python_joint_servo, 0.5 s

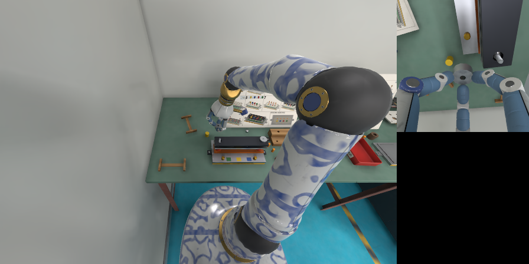R joints 32 17 42 110 -3 53 -131, 472 69 156, 5 16 -99, -78 62 7, 19, tips 0 -23 146, 20 12 146, -6 4 140. Torso joints 520. Base. Camera 15 151 687, 61 0 -79, 0 -100 0
arm.servo_j([0.562, 0.292, 0.739, 1.923, -0.051, 0.931, -2.287])
arm.gripper.move(0.019)
arm.move_thumb(0.000, -0.023, 0.146)
arm.move_index(0.020, 0.012, 0.146)
arm.move_middle(-0.006, 0.004, 0.140)
torso.move(0.520)
base.move(0.000, 0.000, 0.000)

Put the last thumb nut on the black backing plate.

arm.servo_j([0.719, 0.204, 0.850, 2.030, 0.067, 0.958, -2.751])
arm.gripper.move(0.005)
arm.move_thumb(0.000, -0.012, 0.141)
arm.move_index(0.008, -0.003, 0.138)
arm.move_middle(-0.006, 0.003, 0.140)
